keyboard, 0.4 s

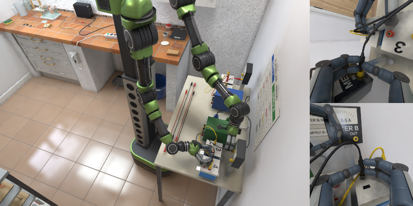R 279 1055 491, 82 0 -58, -58 -1 -82, 6, tips 0 -10 126, 12 12 130, -12 12 130. L 351 1006 513, -28 62 -74, 22 79 58, 3, tips 0 9 125, 12 -11 130, -12 -11 130. Base. Camera 1180, -3 76 65, 100 4 0

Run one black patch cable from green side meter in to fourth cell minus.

R> d1 z13 thumb 0 -1 1 index 0 1 0 middle 0 1 0 L> d1 x3 index 0 1 -2 middle 0 1 -1
